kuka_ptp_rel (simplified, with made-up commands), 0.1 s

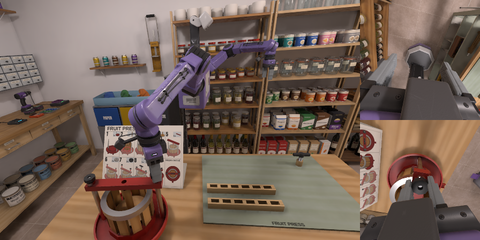R joints 153 48 -96 73 57 -78 -125, 51 -782 244, 0 0 -100, 59 -81 0, 33. L joints 131 39 59 86 -24 -110 87, 540 216 370, 1 0 -100, 22 -98 0, 94. Torso joints 835. Base. Camera 271 -1178 625, -27 88 -40, 96 26 -7

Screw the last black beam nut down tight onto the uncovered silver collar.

R: PTP_REL {A1 -1.31, A2 0.05, A3 -0.17, A4 0.11, A5 1.65, A6 -0.47, A7 10.83}
R: GRIP(22.5)
